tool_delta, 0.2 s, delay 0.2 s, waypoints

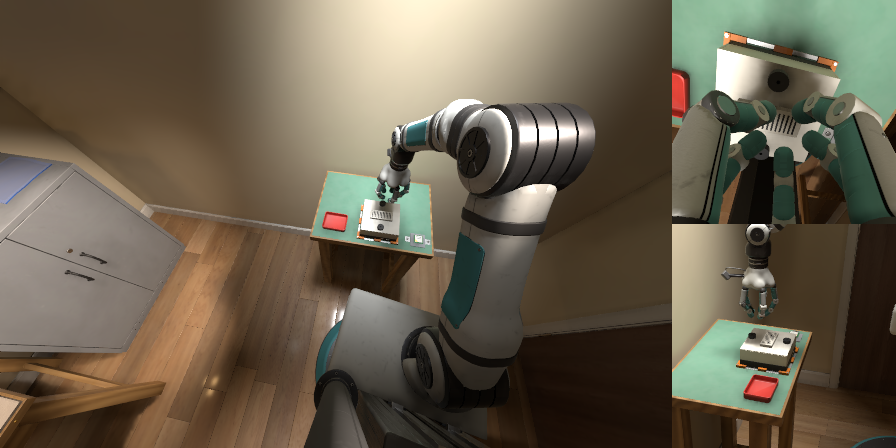R 202 675 530, 0 100 -1, 64 -1 -77, 32, tips 0 -24 147, 23 -7 147, 14 19 146, -14 19 146, -23 -7 147. Camera 834, 0 86 51, 100 0 0

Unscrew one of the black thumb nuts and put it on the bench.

R502489508501500542500i500500500m500500500r500500500l500500500
